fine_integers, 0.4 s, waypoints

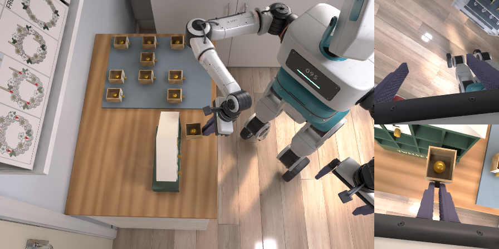R 489 -137 1012, 29 -24 -93, -61 -79 1, 11. L 376 315 1184, 0 0 -100, 0 -100 0, 128. Base. Camera 801 175 2126, -23 -31 -92, -76 65 -3
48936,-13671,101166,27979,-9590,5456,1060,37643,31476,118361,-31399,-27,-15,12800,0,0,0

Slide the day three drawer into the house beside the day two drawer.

52491,-11793,101836,28157,-9403,5505,0,37650,31475,118362,-31416,-26,-12,12800,-1,-1,0
